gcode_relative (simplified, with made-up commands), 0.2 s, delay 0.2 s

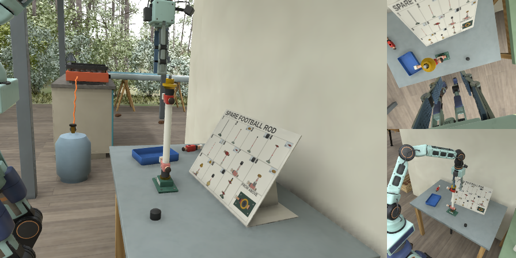R 538 -204 422, 1 -1 -100, -5 -100 1, 56. Base. Camera 312 -1081 453, 36 90 -23, 93 -35 7

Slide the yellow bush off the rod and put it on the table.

G91 G1 X18.7 Y20.5 Z1.9 A-0.4 B-0.1 C-3.2 S55.7
